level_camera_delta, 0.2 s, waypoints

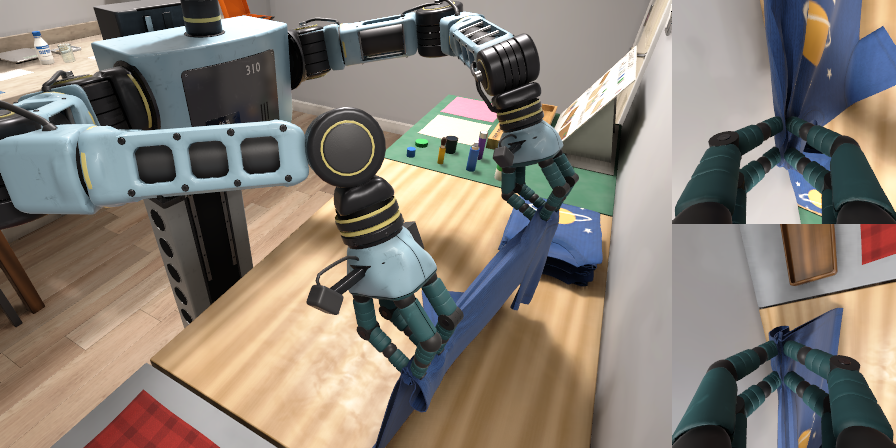R 84 353 267, 36 88 -32, -65 48 59, 1, tips 18 -11 130, 19 7 128, -19 7 129, -19 -8 129. L 318 354 530, 36 87 -33, -64 49 59, 0, tips 18 9 129, 19 -7 128, -19 -8 129, -19 8 129. Base. Camera 584, 0 58 81, 100 0 0

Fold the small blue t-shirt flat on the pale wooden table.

R523447479491500490499t500524486i500468476m500467475r500534474 L523447479491500490500t500477486i500533476m500534475r500467475 B500500500
